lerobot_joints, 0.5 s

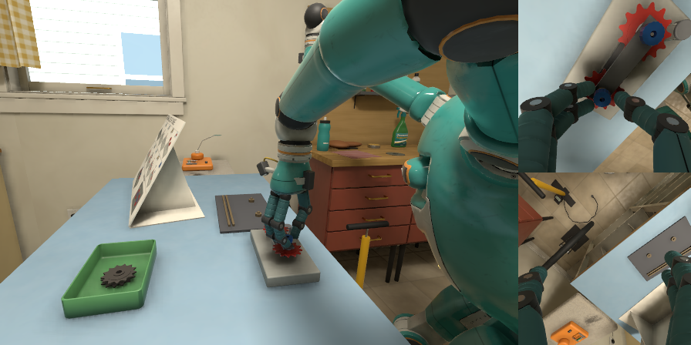R joints 135 64 -67 87 115 -115 -29, 478 -167 341, 0 0 -100, 0 100 0, 126, tips 0 -75 146, 12 74 147, -12 74 147. L joints 134 96 -111 132 -80 72 -54, 385 286 75, 1 0 -100, -37 -93 0, 21, tips 0 19 146, 12 -18 146, -12 -19 147. Torso joints 401. Base. Camera 253 725 318, 40 -88 -26, -91 -42 3
{"right_j1.pos": 134.9, "right_j2.pos": 63.7, "right_j3.pos": -67.2, "right_j4.pos": 86.6, "right_j5.pos": 115.5, "right_j6.pos": -114.7, "right_j7.pos": -29.2, "right_grip.pos": 100, "right_thumb_x.pos": 0.0, "right_thumb_y.pos": -74.9, "right_thumb_z.pos": 145.6, "right_index_x.pos": 11.5, "right_index_y.pos": 73.6, "right_index_z.pos": 146.7, "right_middle_x.pos": -11.5, "right_middle_y.pos": 73.6, "right_middle_z.pos": 146.7, "left_j1.pos": 133.5, "left_j2.pos": 95.7, "left_j3.pos": -111.4, "left_j4.pos": 131.7, "left_j5.pos": -80.3, "left_j6.pos": 72.3, "left_j7.pos": -54.0, "left_grip.pos": 17, "left_thumb_x.pos": 0.0, "left_thumb_y.pos": 19.3, "left_thumb_z.pos": 145.8, "left_index_x.pos": 11.5, "left_index_y.pos": -18.5, "left_index_z.pos": 146.3, "left_middle_x.pos": -11.5, "left_middle_y.pos": -18.9, "left_middle_z.pos": 146.6, "t1.pos": 400.8, "forward.pos": 0.0, "left.pos": 0.0, "turn_left.pos": 0.0}

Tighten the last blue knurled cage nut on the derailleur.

{"right_j1.pos": 134.9, "right_j2.pos": 63.7, "right_j3.pos": -67.2, "right_j4.pos": 86.5, "right_j5.pos": 115.5, "right_j6.pos": -114.7, "right_j7.pos": -29.2, "right_grip.pos": 100, "right_thumb_x.pos": 0.0, "right_thumb_y.pos": -74.9, "right_thumb_z.pos": 145.6, "right_index_x.pos": 11.5, "right_index_y.pos": 73.6, "right_index_z.pos": 146.8, "right_middle_x.pos": -11.5, "right_middle_y.pos": 73.6, "right_middle_z.pos": 146.8, "left_j1.pos": 134.2, "left_j2.pos": 95.4, "left_j3.pos": -112.3, "left_j4.pos": 131.0, "left_j5.pos": -80.1, "left_j6.pos": 72.1, "left_j7.pos": 13.3, "left_grip.pos": 16, "left_thumb_x.pos": 0.0, "left_thumb_y.pos": 19.4, "left_thumb_z.pos": 145.8, "left_index_x.pos": 11.5, "left_index_y.pos": -18.5, "left_index_z.pos": 146.2, "left_middle_x.pos": -11.5, "left_middle_y.pos": -19.2, "left_middle_z.pos": 146.6, "t1.pos": 400.7, "forward.pos": -0.2, "left.pos": -0.1, "turn_left.pos": 0.0}
